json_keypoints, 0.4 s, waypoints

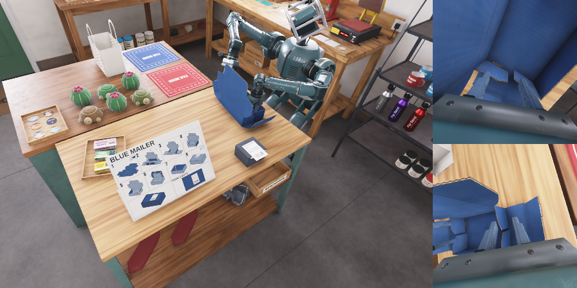R 523 -120 142, 48 25 -84, 0 -96 -29, 33. L 537 162 80, 5 -1 -100, -98 -17 -5, 62. Base. Camera 1426 1005 1054, -42 -55 -72, -82 57 4
{"right": {"points": [465.0, -150.6, 242.8, 523.1, -94.9, 150.0, 523.3, -145.4, 134.8]}, "left": {"points": [530.0, 162.5, 199.9, 496.1, 154.8, 77.9, 577.0, 168.7, 82.2]}, "base": [0.0, 0.0, 0.000]}

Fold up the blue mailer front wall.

{"right": {"points": [452.1, -257.3, 205.2, 523.4, -172.7, 141.9, 520.5, -246.9, 98.2]}, "left": {"points": [531.3, 164.1, 187.2, 494.9, 156.6, 65.8, 576.3, 171.0, 68.7]}, "base": [-0.1, 0.2, 0.000]}
